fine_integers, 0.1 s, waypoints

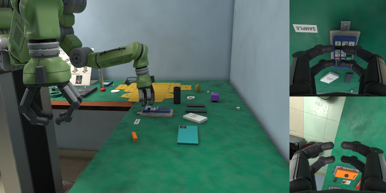R 450 -429 200, 0 0 -100, 90 44 0, 14, tips 18 -15 130, 18 15 130, -18 14 130, -18 -14 130. L 461 187 52, 16 4 -99, -18 98 1, 16, tips 18 17 131, 18 -15 131, -18 -12 130, -18 12 130. Base. Camera 820 -838 398, -33 90 -27, 94 34 -3
45049,-42880,20021,-16596,-26643,-16,1364,1833,-1483,13037,1842,1481,13029,-1842,1429,13020,-1842,-1428,13020,46133,18670,5173,-2637,29674,425,1577,1838,1655,13089,1842,-1522,13100,-1842,-1187,12989,-1842,1221,13002,0,0,0

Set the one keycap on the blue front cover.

45062,-42886,20010,-16600,-26650,-7,1406,1833,-1548,13029,1842,1448,13121,-1842,1439,13013,-1842,-1437,13013,45649,18528,8010,-2639,29696,422,1461,1838,1482,13102,1842,-1432,13105,-1842,-1426,12991,-1842,1460,13003,28,3,1
